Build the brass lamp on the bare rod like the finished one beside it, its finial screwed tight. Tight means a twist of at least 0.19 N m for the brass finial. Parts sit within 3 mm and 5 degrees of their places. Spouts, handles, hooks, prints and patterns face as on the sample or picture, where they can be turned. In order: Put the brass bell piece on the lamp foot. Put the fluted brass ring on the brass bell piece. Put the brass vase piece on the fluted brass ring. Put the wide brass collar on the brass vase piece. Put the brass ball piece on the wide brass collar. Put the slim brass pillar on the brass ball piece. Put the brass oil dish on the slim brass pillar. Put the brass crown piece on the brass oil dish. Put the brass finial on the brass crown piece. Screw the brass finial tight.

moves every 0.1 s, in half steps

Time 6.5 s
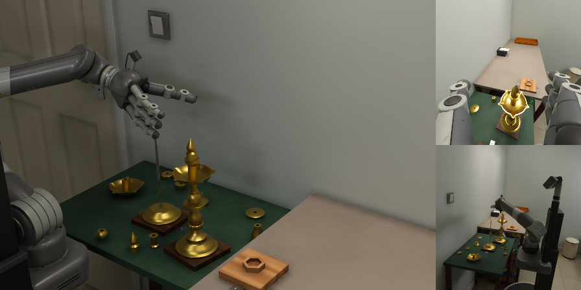C524 R467646642585534459456501410152t500408676i530590678m500590678r470590678e314646653

hold
Ri500503499r500503499
Ri500513494r500513494
Ri500520490r500520490
Ri500528483r500528483
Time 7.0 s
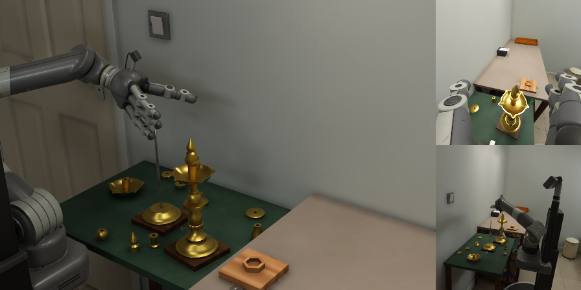C524 R467646642585534459456501410152t500408676i530606671m500590678r470606671e314646653

Ri500521485r500521485
Ri500511491r500511491
Ri500505496r500505496
hold
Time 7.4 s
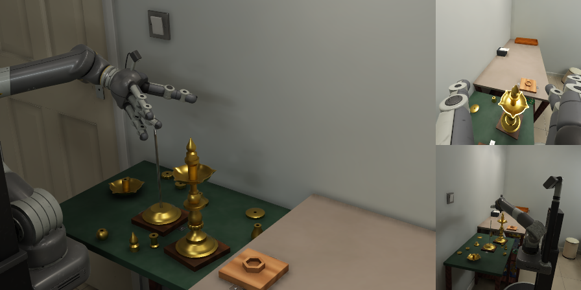C524 R467646642585534459456501410152t500407676i530619662m500590678r470619662e314646653

Ri500505496r500505496
R500496500i500505496r500505496
R500488500e500488500
R500478500e500476500
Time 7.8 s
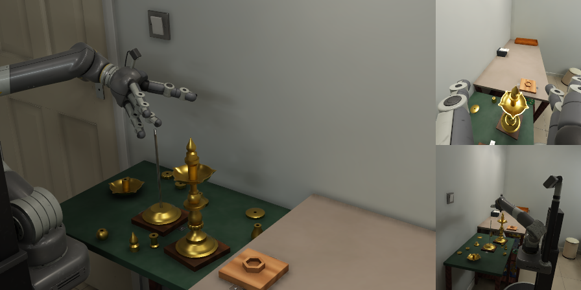C524 R467644642585534459456501410152t500407676i530623659m500590678r470623659e314645653

R501470498e500466500
R500460500i500502498r500502498e500460500
R500450500e501456498
R500450500i500503497r500503497e503456500
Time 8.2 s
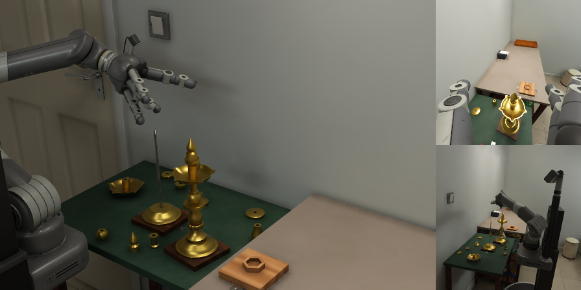C524 R467634642585534459456501410152t500407676i530622659m500590678r470622659e315636653

R500456500e502458501
R500456500e500458500
R501456498e500458500
R501458498e500458500
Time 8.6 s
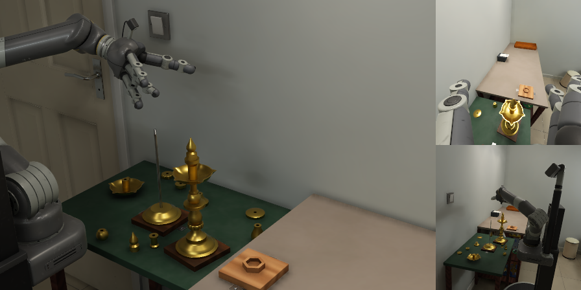C524 R467625642585534459456501410152t500407676i530622659m500590678r470622659e315627653

R500458500e500458500
R500462500e500460500
R500462500e500462500
R500464500e500464500
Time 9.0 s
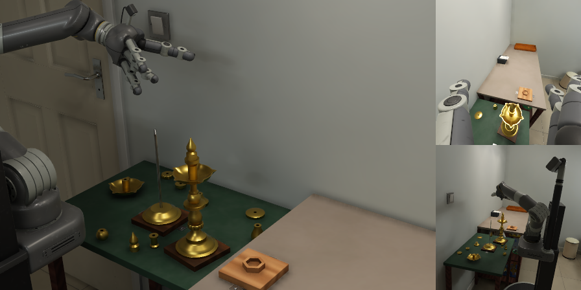C524 R467616642585534459456501410152t500407676i530622659m500590678r470622659e315618653

R500460500e500462500
R500460500e502462501
R500462500e502462501
R500464500e499462502
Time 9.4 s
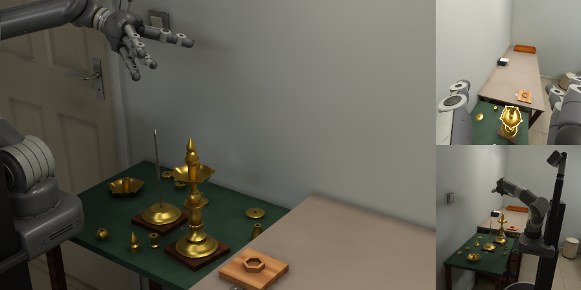C524 R467607642585534459456501410152t500407676i530622659m500590678r470622659e315609653

R500460500e500458500
R501460498e500458500
R501462498e500460500
R500468500e499462502
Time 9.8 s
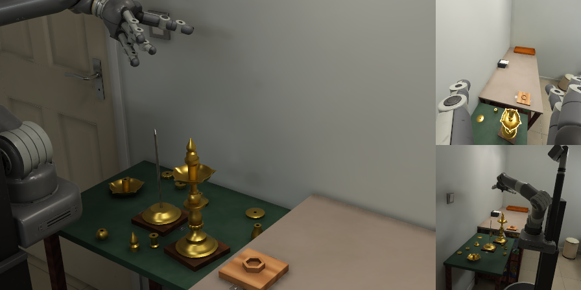C524 R467599642585534459456501410152t500407676i530622659m500590678r470622659e315600653

R500476500e499468502
R500488500e499484502
R500496500
hold
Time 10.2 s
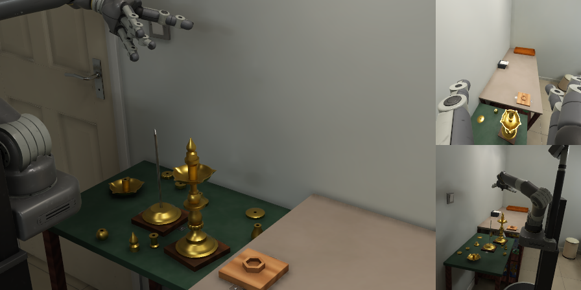C524 R467596642585534459456501410152t500407676i530622659m500590678r470622659e314596653

hold
hold
B496500500
B484500500
B468500500
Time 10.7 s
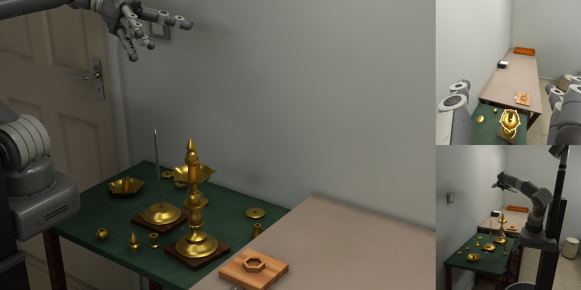C524 R466597641584534459456501410152t500407676i530622659m500590678r470622659e313596651

B455500500
B451500500
B456500500
B466500500
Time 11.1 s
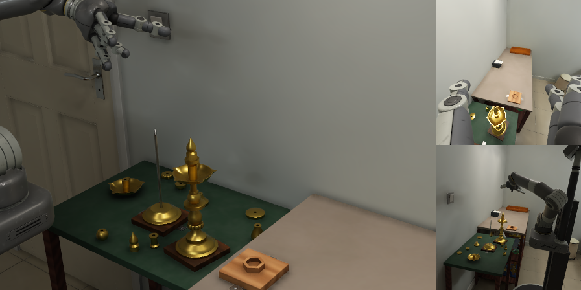C524 R453596624585534459456501410152t500407676i530622659m500590678r470622659e300596636

B482500500
hold
hold
hold
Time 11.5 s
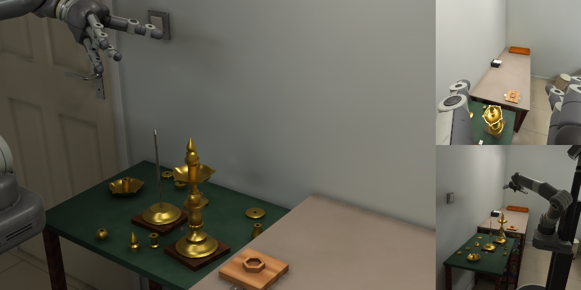C524 R450596621585534459456501410152t500407676i530622659m500590678r470622659e297596632

hold
hold
hold
hold
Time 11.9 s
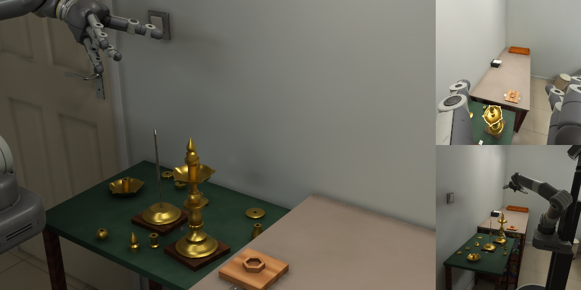C524 R450596621585534459456501410152t500407676i530622659m500590678r470622659e297596632

hold
hold
R501500498497500500500
R501498498496498502500
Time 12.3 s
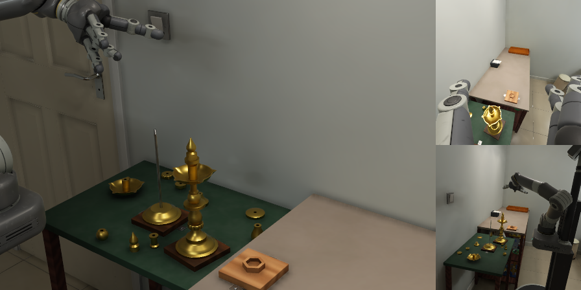C524 R450596621585534459456500410152t500407676i530622659m500590678r470622659e297596632

R502496497494498501500
R504494495492496501500
R506492495486496502500
R508490493483496503500
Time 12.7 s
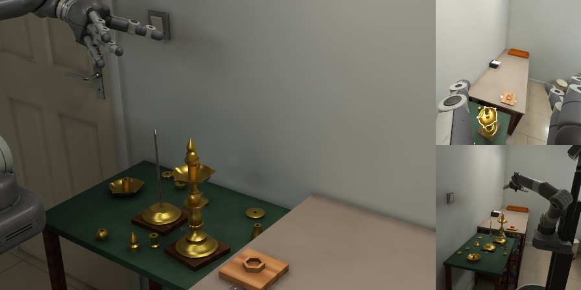C524 R451595620585532458459492409152t500407676i530622659m500590678r470622659e297595632

R508490493482494504500
R507488490479492505500
R508486489478492504500e502498501
R510486490475492504500e502500504
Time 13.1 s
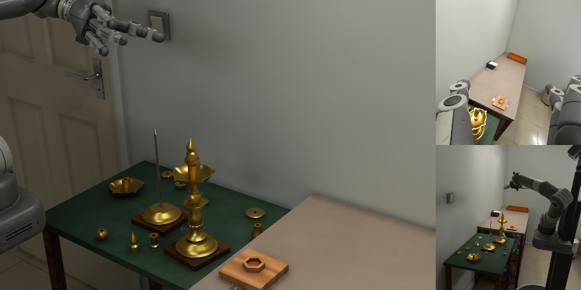C524 R453592617587528458465475410152t500407676i530622659m500590678r470622659e298594631

R511486491471492506500e503496500
R511484491468490506500e505494496
R513482489465490507500e504494498
R513482489463490507500e504494498
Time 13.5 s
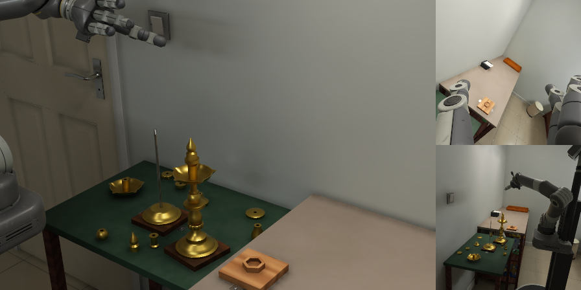C524 R456588615588522459473451417152t500407676i530622659m500590678r470622659e299593630

R514482491461490509500e505492496
R514482491459488509500e505492496
R516480492455488511500e505492496
R516480492452488512500
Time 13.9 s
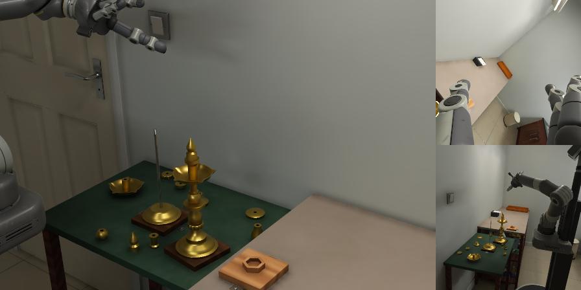C524 R459584614590516460486424437152t500407676i530622659m500590678r470622659e300591629

R518482493450488511500
R516484495449488512500
R517484497446488513500e505492496
R518484499443486513500e506494499
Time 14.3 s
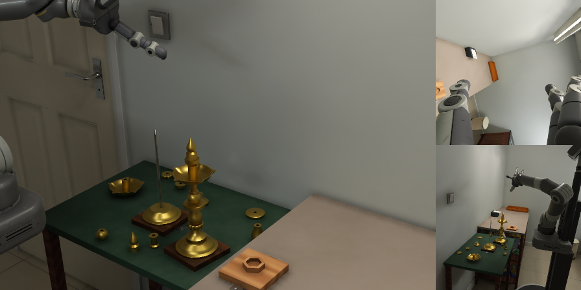C524 R463580613593509464499404473152t500407676i530622659m500590678r470622659e302588627

R520488500441486514500
R520490500441486514500
R519492501438486514500
R518494506435486515500e508490496
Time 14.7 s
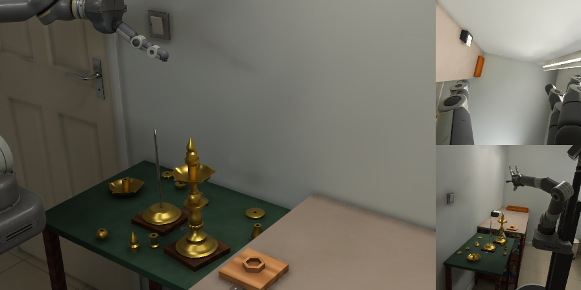C524 R467578613596504471511403521152t500407676i530622659m500590678r470622659e303585626

R519498509435486515500e507490498
R519500509432484515500e509488494
R519504509429484515500e509488491
R519508509429484515500e510488493
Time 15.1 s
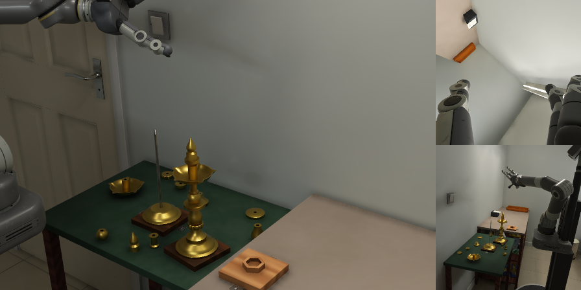C524 R472578616598503481516430570152t500407676i530622659m500590678r470622659e305582624

R518512513429482515500e510488493
R517516515428482514500e510488493
R515522513426482513500e511486491
R515526513425480515500e510486490
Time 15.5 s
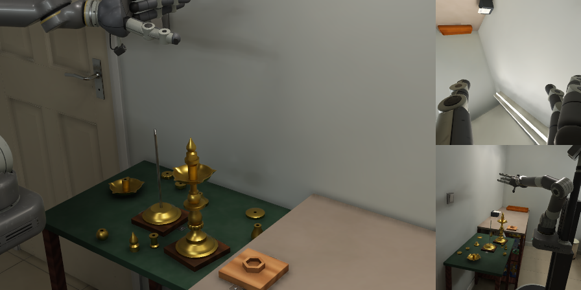C524 R475582619599507492509481598152t500407676i530622659m500590678r470622659e308579622

R512530514425478515500
R511534515421476514500
R508540516422474512500
R505544514425472512500e512494501
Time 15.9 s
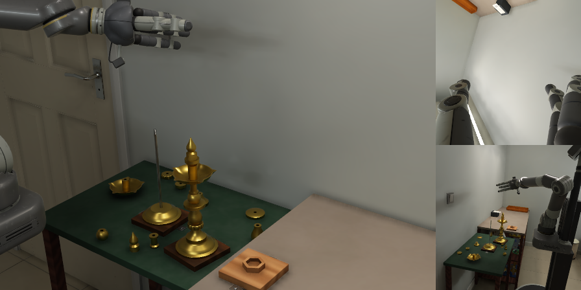C524 R477591623599516505489540591152t500407676i530622659m500590678r470622659e310576620

R501548513426472510500e512490494
R500552510426470510500e512484487
R497554510427468511500e514484488
R495560511427464511500
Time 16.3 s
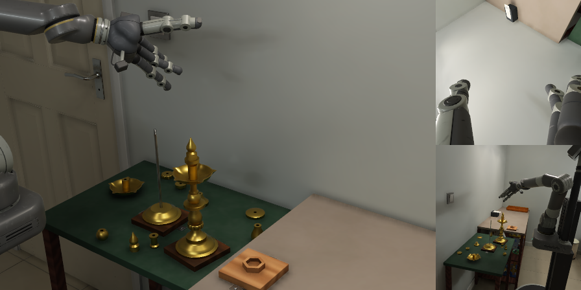C524 R477603626594529515467580550152t500407676i530622659m500590678r470622659e313574618

R489564515426458510500
R484570523427452511500
R480564537441450516500e526486502
R481548550465456521500e531488512
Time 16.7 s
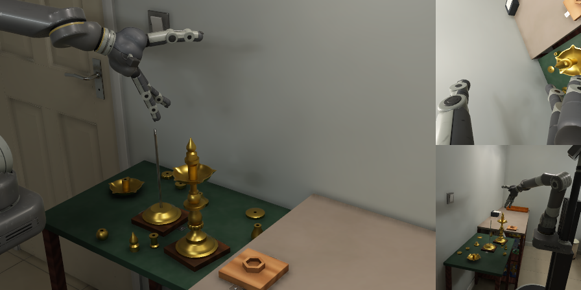C524 R473617633582549529451587491152t500407676i530622659m500590678r470622659e317570617

R482532559485466524500e533490516
R481522563498474526500e533490516
R478516561503478527500e533492516
R477514555504482528500e534492515
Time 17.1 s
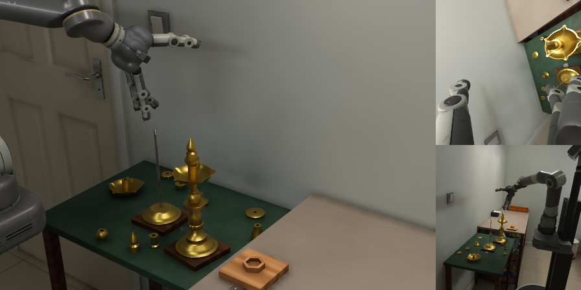C524 R467623646564565541438576478152t500407676i530622659m500590678r470622659e324569621

R477514548503484530500e535492516
R477514538500484530500e540492517
R480514527497486528500e541492518
R485512517496488526500e543492516
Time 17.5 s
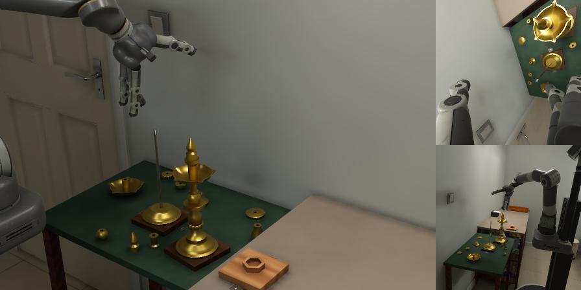C524 R462627653544577546427560469152t500407676i530622659m500590678r470622659e332568625

R490512507492490524500e544494515
R494510501492492521500e541496515
R495508496493492520500e541496515
R495508494493494520500e541496512
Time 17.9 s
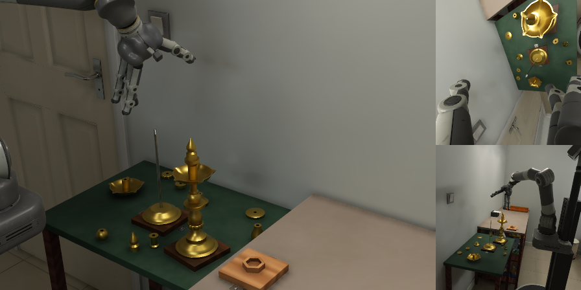C524 R460629653528586543420546461152t500407676i530622659m500590678r470622659e341567629

R495508489491494519500e539496508
R495506486493494517500e537496507
R493504485493494517500e535496506
R495502484491494516500e534498505
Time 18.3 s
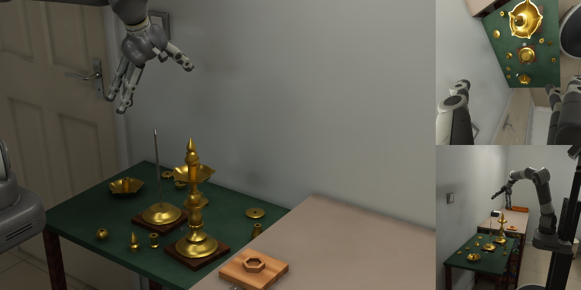C524 R458630650515591538417532455152t500407676i530622659m500590678r470622659e349566631

R496500482491494516500e535498503
R496500482492496514500e533498502
R495500479492496514500e529498501
R495498479492496514500e527498500
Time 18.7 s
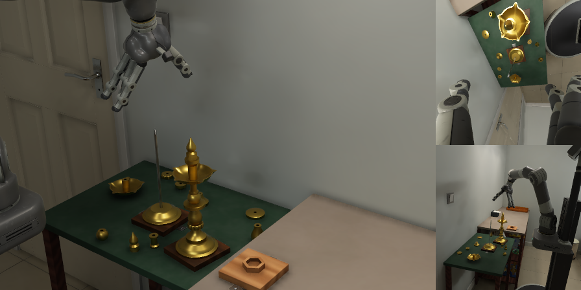C524 R457630646503595532415520450152t500407676i530622659m500590678r470622659e356566632

R496498482493496512500e526498499
R496498482495498511500e523498499
R497496480493498510500e523498499
R497496480493496510500e521498498
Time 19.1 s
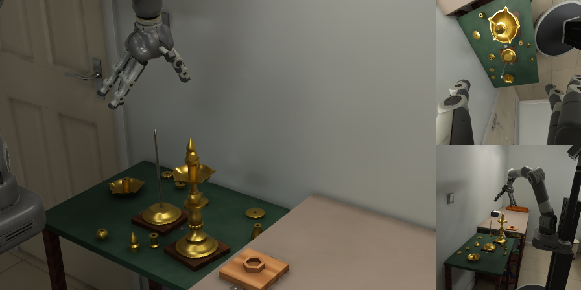C524 R456630641494596527415510448152t500407676i530622659m500590678r470622659e361565632

R499496482494496508500e520500497
R499496484496498509500e517500497
R498496486495498506500e516500499
R498496486496498505500e511498498
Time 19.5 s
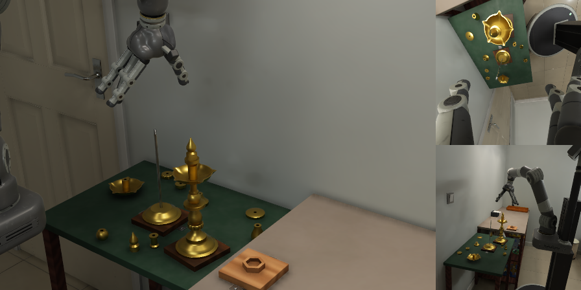C524 R455629638488597523416503446152t500407676i530622659m500590678r470622659e365565631

R498496486496500505500e511498498
R500496490496500505500e511500498
R500498493498498503500e508500499
R499498494498498503500e506500499
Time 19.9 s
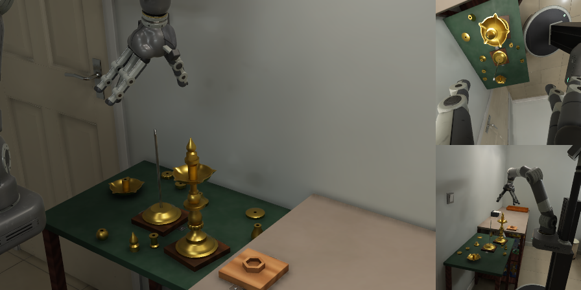C524 R455628636485597521416499445152t500407676i530622659m500590678r470622659e367565631

R499498494
hold
hold
R498500499
hold
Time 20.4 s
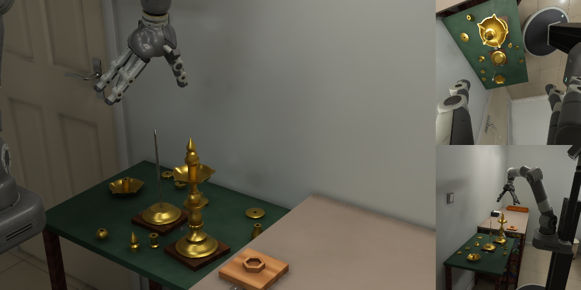C524 R455628635485597521417499445152t500407676i530622659m500590678r470622659e367565630

hold
R502506507t500503500i500502498m500497500r500502498
R506514519500498500500t500512500m500488500
R509526536500492500500
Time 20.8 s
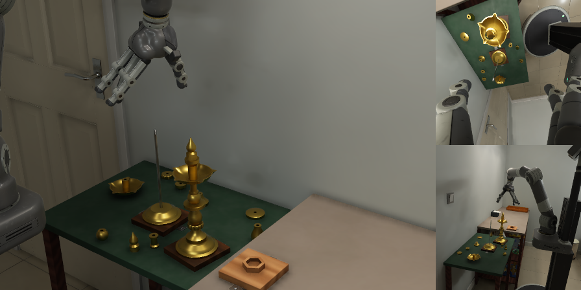C524 R455630637484597521417499444150t500412677i530622660m500585679r470622660e368566631

R511538550500486500500t500510499i500503497m500490499r500503497
R516552563500482500500t500508499m500490499
R518560570500480500500t500507500m500489500
R518568570500480500500t500507500m500488500
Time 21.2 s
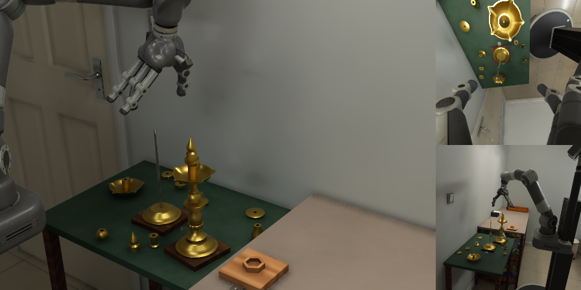C524 R459640650481596518425498434124t500424676i530621660m500571678r470621660e373571638

R518572567501480498500t500507500m500487500e525544550
R519574566501478498500t500507500m500488500
R519578563501478498500t500508499m500488500
R518580557501478498500t500508499m500488500
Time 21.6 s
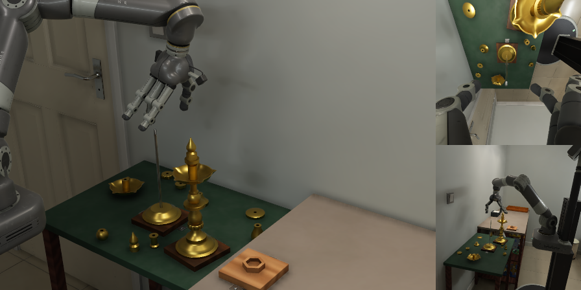C524 R462657665478596515437498422101t500432676i530621660m500556678r470621660e380581649

R517582552501478498500t500509500m500488496
R519586549501476498500t500509500m500488490
R520588547501474498500t500510500m500493492e528560543
R518588543501474498500t500510500m500495493e527564542
